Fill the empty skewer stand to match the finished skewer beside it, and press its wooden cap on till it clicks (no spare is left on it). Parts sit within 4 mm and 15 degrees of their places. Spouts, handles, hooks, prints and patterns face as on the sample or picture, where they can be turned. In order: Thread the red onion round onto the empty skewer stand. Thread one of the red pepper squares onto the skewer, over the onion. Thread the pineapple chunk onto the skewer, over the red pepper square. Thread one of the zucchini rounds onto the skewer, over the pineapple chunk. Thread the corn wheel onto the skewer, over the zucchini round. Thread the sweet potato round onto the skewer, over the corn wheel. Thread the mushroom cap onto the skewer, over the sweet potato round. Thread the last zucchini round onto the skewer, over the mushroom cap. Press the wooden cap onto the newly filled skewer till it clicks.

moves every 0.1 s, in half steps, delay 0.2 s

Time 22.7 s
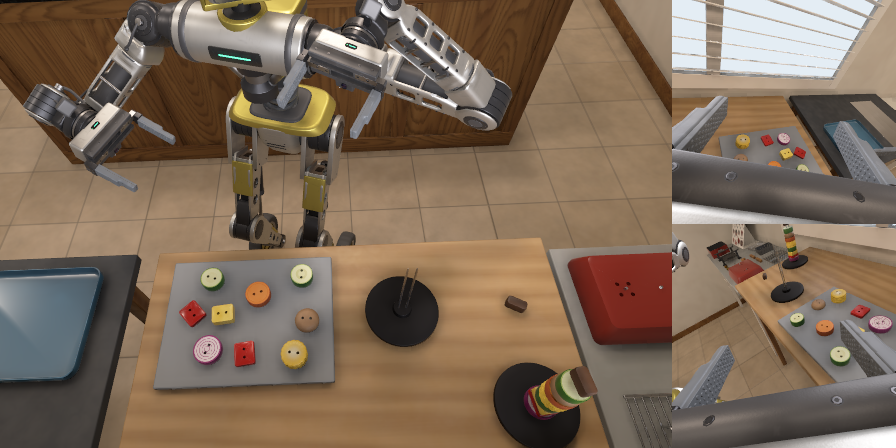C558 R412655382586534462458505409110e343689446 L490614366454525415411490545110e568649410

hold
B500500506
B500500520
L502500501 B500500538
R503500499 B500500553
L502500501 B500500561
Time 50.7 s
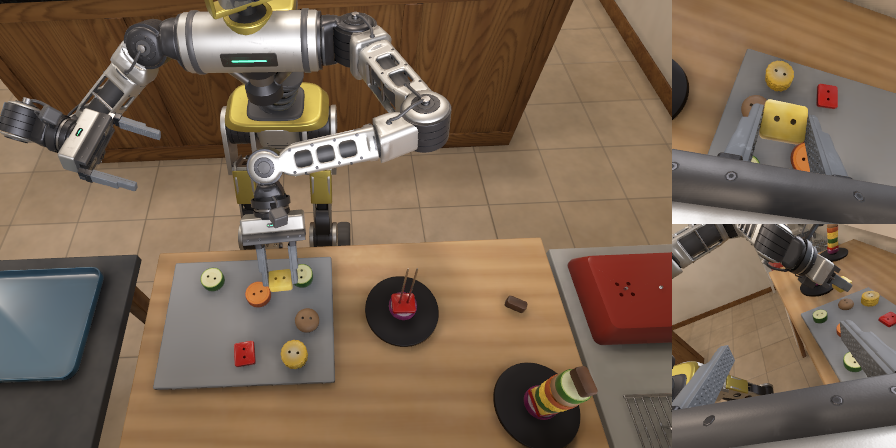C558 R409653382593534486484505401110e341689434 L473684334506572431400499491042e536640389

L613452519e596482579
L613452519500502500500
L612454521500502500500
L607456521502504501500
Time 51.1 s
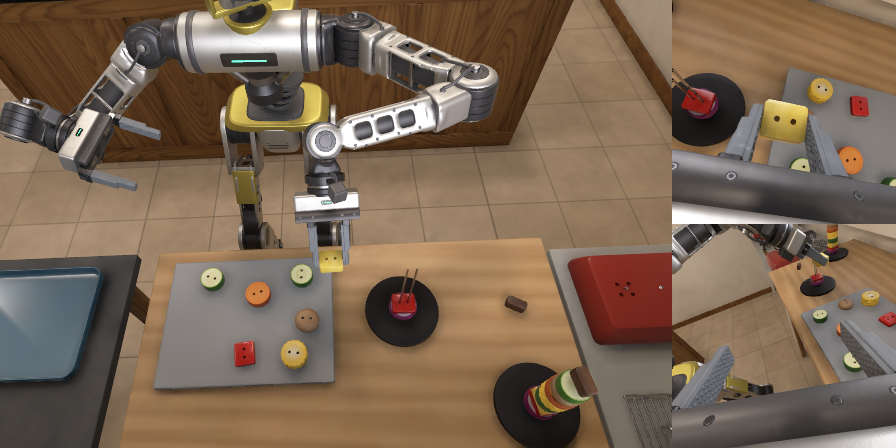C558 R409653382593534486484505401110e341689434 L497674338504572430400500494042e558636403

L604456520
L589462514500502500500
L570470512
L547480507
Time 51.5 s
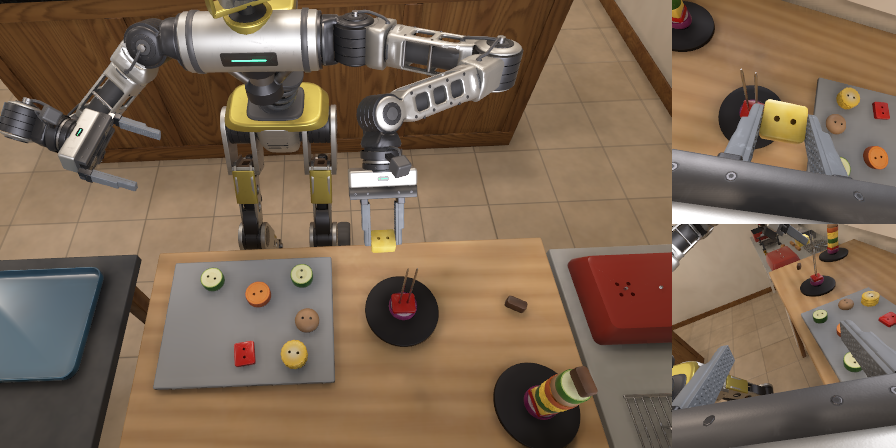C558 R409653382593534486484505401110e341689434 L519664343502572431400499496042e573637423

L526488505
L510496502
L502498501501502498500
hold
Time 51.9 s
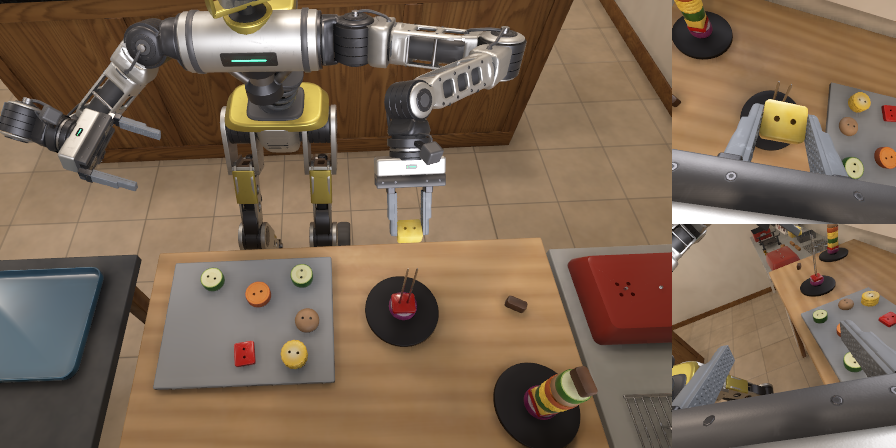C558 R409653382593534486484505401110e341689434 L528661344502572431400499497042e577638431

L500500500500500500500
L501500496500498500496
L500500487500500500500
L501500475
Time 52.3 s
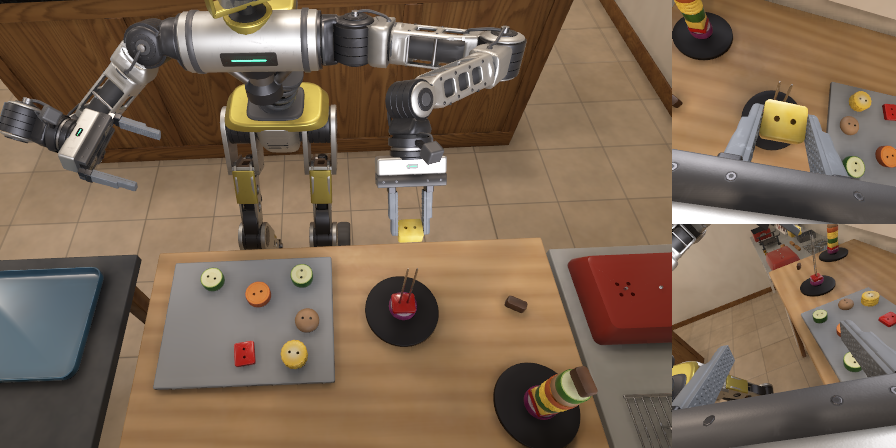C558 R409653382593534486484505401110e341689434 L528661344502572431400500497042e577638432

L502502460
L503504452e488490474
L500508453500502500500
L500508460498502499506
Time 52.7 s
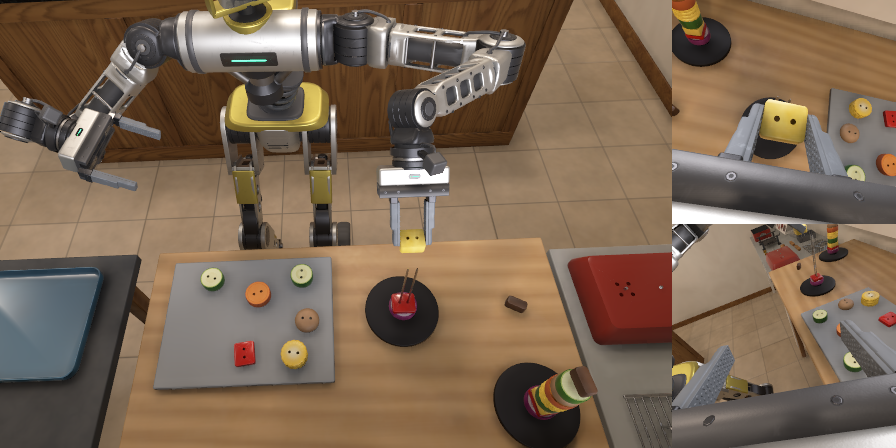C558 R409653382593534486484504401110e341689434 L528661338502572431400500498042e576638428

L502510473
L502512484
L500516494
L499522497
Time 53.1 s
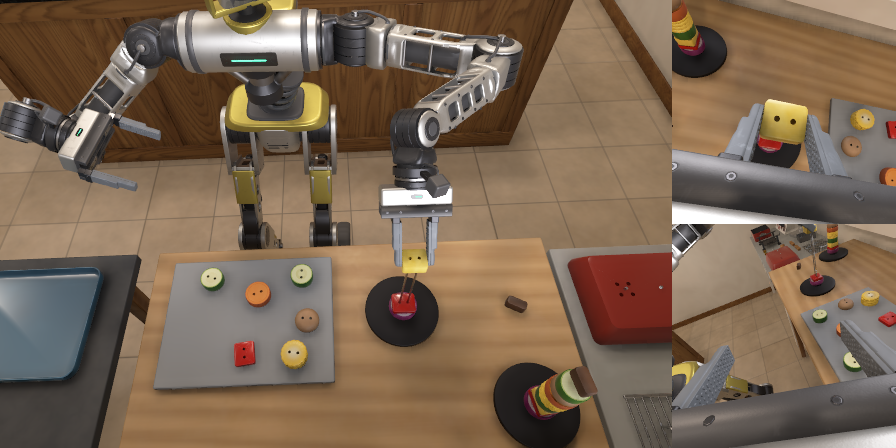C558 R409653382593534486484505401110e341689434 L529663330501572431400500498041e573637423

L500530500
L499538502
L499554502
L500570500
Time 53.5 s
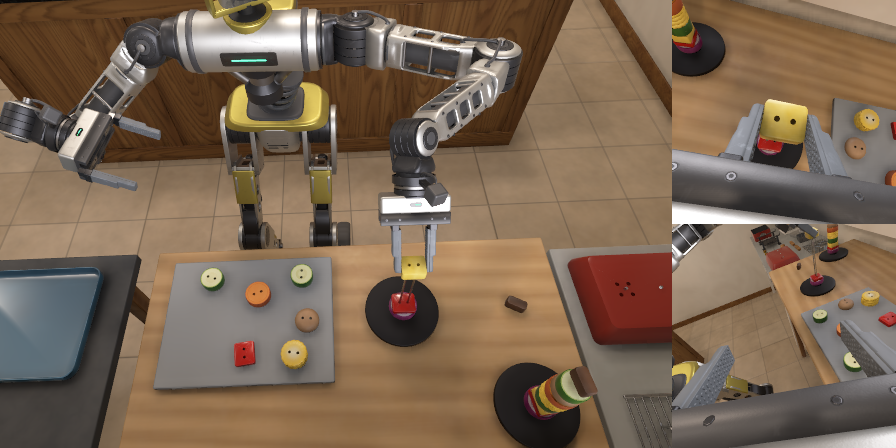C558 R409653382593534486484504401110e341689434 L529667330501571430400500498041e573638423

L500578500
L500580500
L500582500
L500582500e497514497
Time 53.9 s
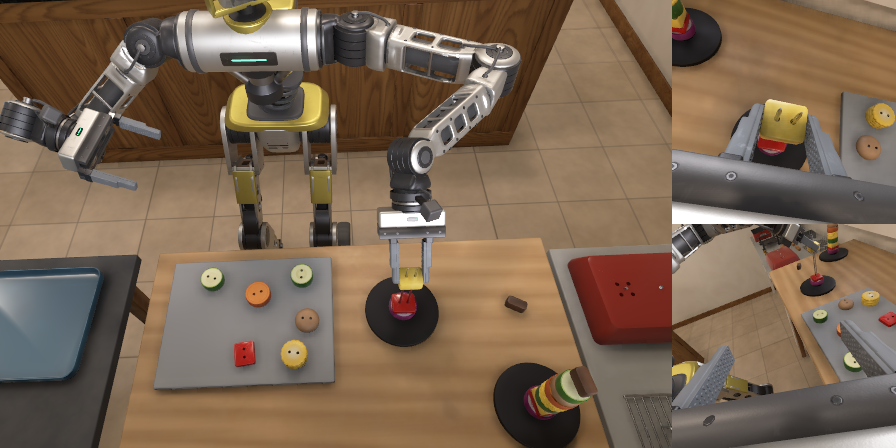C558 R409653382593534486484504401110e341689434 L529679330501571430400500498041e574642424

L500578500
L500574500
L500564500
L500552500
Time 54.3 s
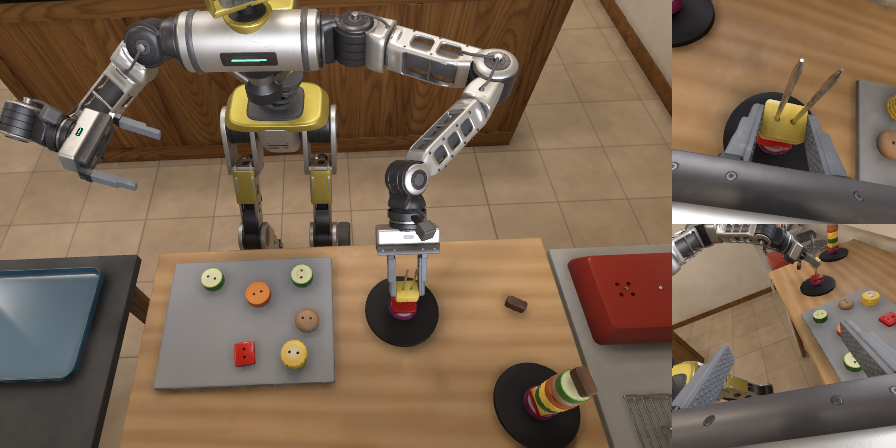C558 R409653382593534486484504401110e341689434 L529694330501571430400500498041e574645424

L500542500
L499536502
L499524502
hold
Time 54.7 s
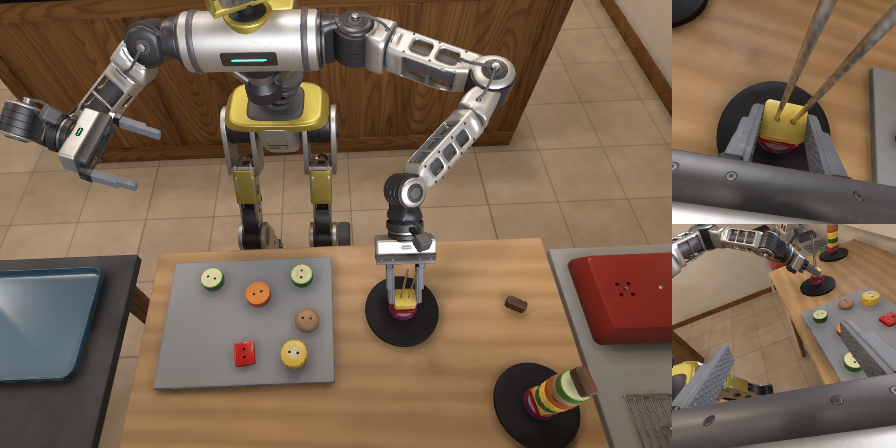C558 R409653382593534486484504401110e341689434 L529702330501571430400500498041e573648423

hold
L500506500502502501513
L500502500502502501519
L501496498502500501500
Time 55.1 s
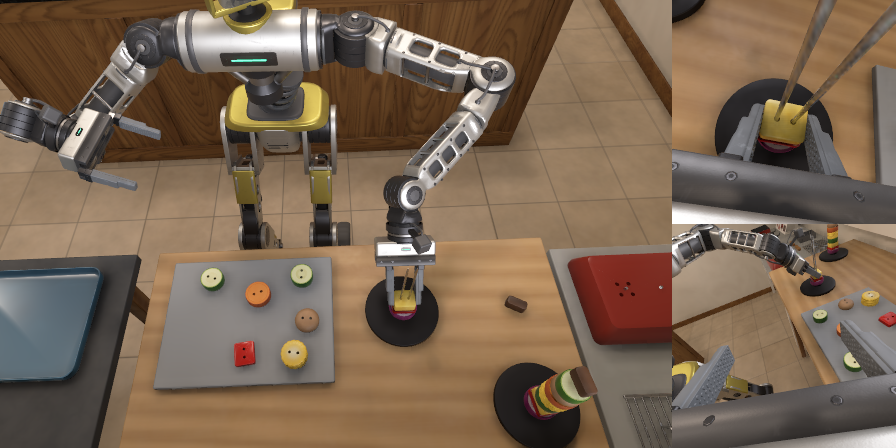C558 R409653382593534486484504401110e341689434 L529704330501571430400500498044e573649422

L500492504
L501492515
L500488530
L492478548
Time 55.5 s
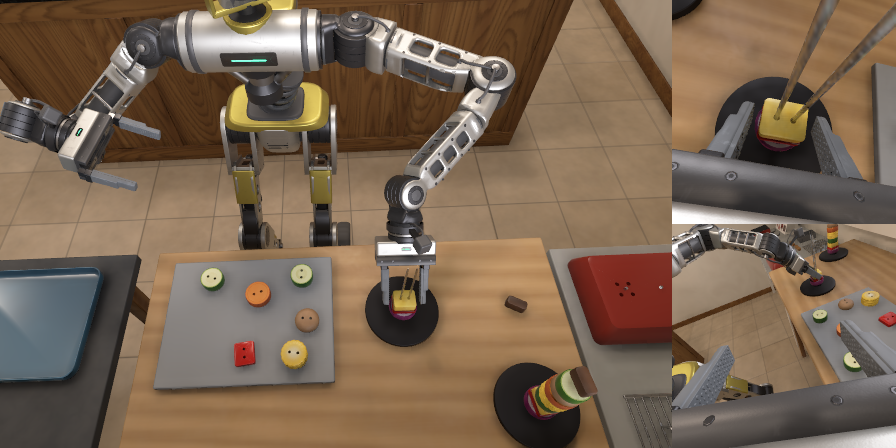C558 R409653382593534486484505401110e341689434 L529703331501572431400500499060e573649423

L479474561
L442484551503506499500
L405496531504512500500e480494456
L381504515508518501500e463496428
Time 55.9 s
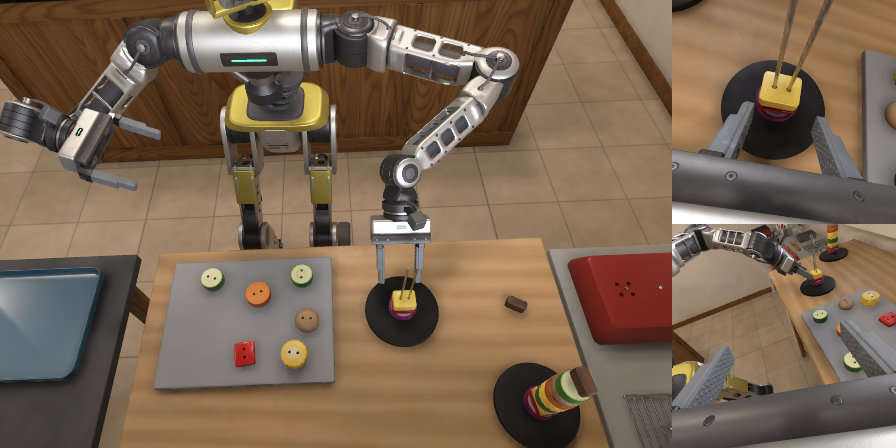C558 R409653382593534486484504401110e341689434 L526699341500572431400500499060e576648429

L377506509509518499503e452498418
L377508509509518499500e446500418
L379508510509518499500e438502421
L379508510509520499500e428504424
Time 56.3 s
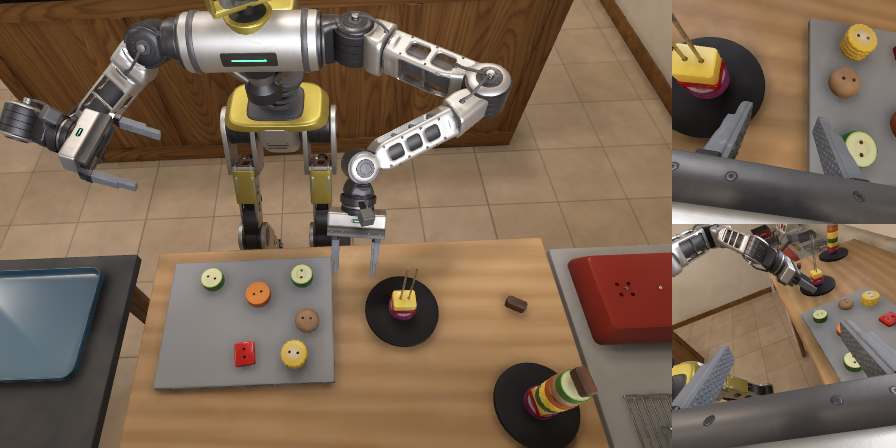C558 R409653382593534486484505401110e341689434 L501699345493576435401500511063e569647416

L379508510507520498500e422500428
L379508508507520498500e414502433
L379506508507518498503e412498439
L379508510509518499500
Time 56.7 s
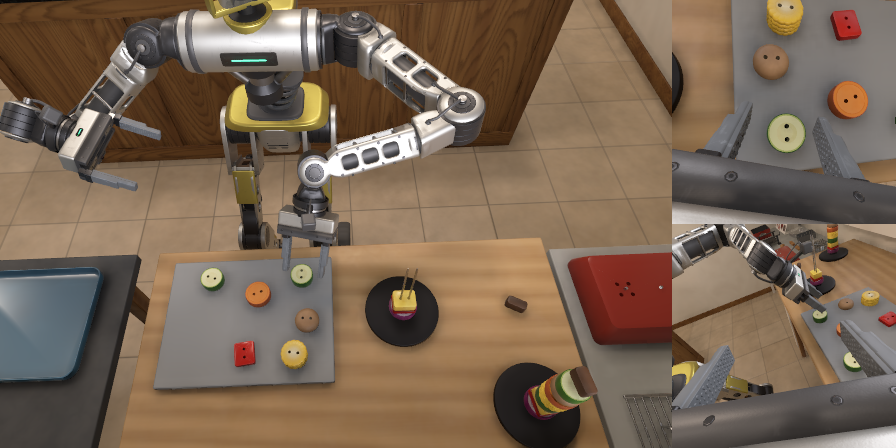C558 R409653382593534486484505401110e341689434 L475701346485579441403500525063e555647400

L381506511508520496500
L383502510507520498500
L390506510507518498500
L405506507505514498500
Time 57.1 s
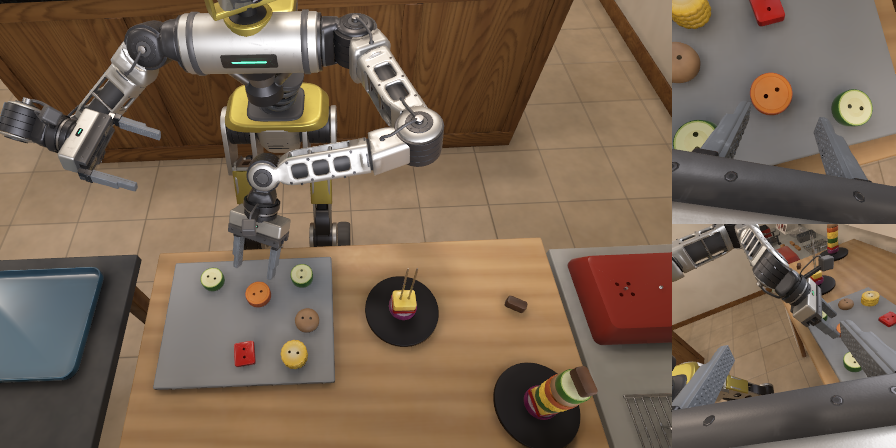C558 R409653382593534486484505401110e341689433 L449703348479583449408500539066e534648388

L427504507503512497500
L454502504503508499500
L474502501502504501500e477496498
L489502500
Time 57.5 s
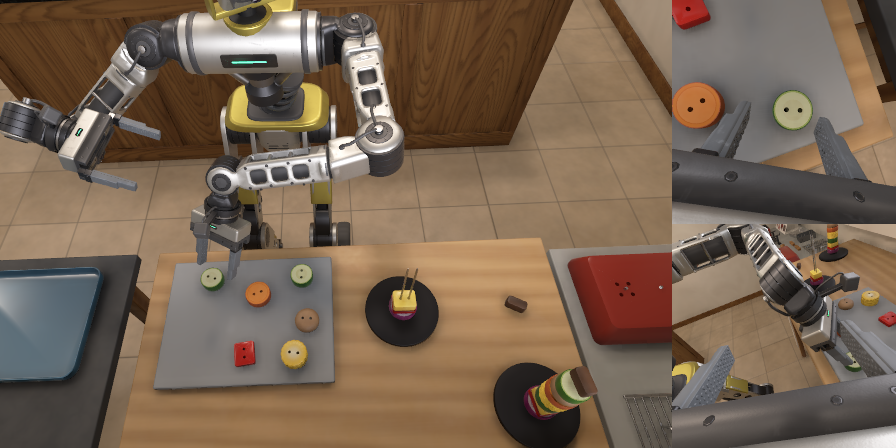C558 R409653382593534486484505401110e341689434 L431704350476586454412501548066e517649383

L497500501
hold
hold
L498510495500500500497
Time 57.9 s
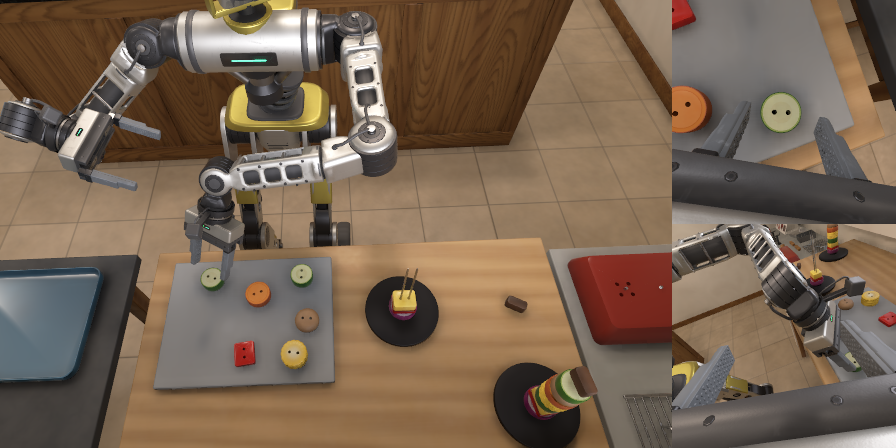C558 R409653382593534486484504401110e341689434 L429704350475586455413500549066e514649383

L493522489500500500495
L493532489
L495532492
L496530494
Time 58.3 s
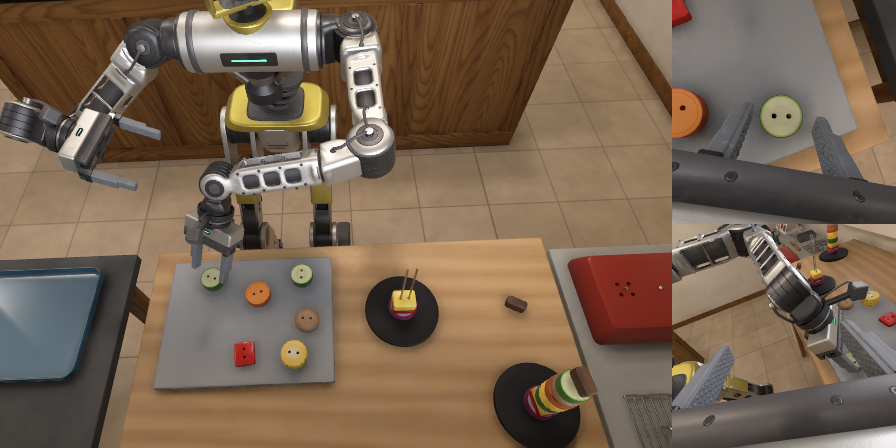C558 R409653382593534486484505401110e341689434 L428707349475586455413500548061e513650383

L499524497
L501514498
L500504500500500500497
hold
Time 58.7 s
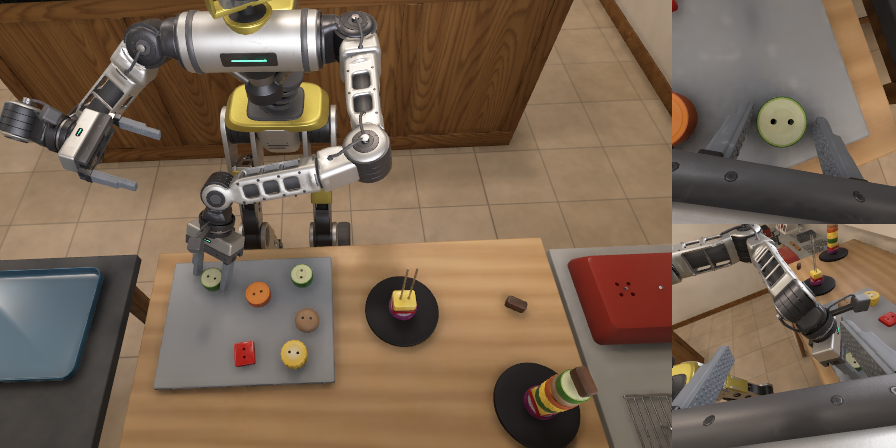C558 R409653382593534486484505401110e341689434 L427713348475586455413500549061e511653383

hold
hold
hold
L500500500500500500484
hold
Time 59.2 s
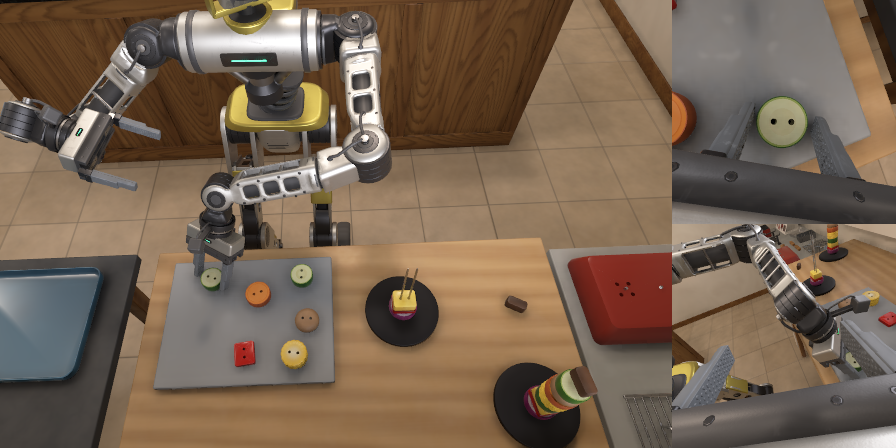C558 R409653382593534486484505401110e341689434 L427713348475586455413500549058e511654383

hold
hold
L501492498
L501478498500498500500
L504458500500496500500
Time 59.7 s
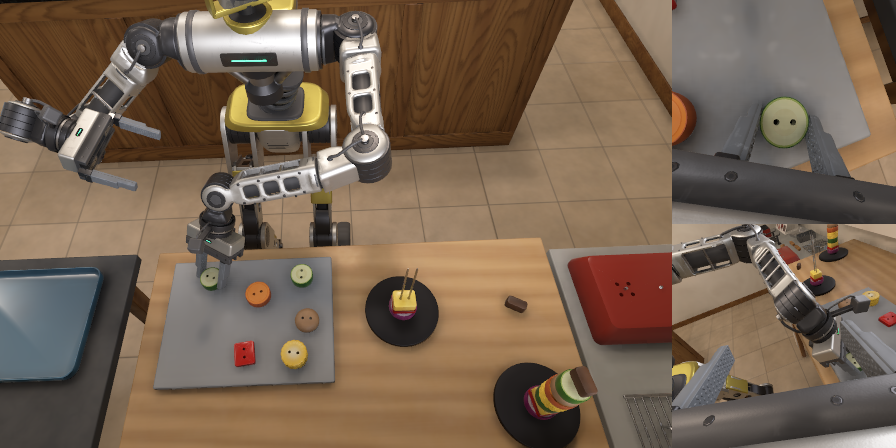C558 R409653382593534486484505401110e341689434 L427713348475586455413500549045e511654383

L513440500500494500500
L535434498500494500500
L563440498500492500500
L589450497500492500500e582468514
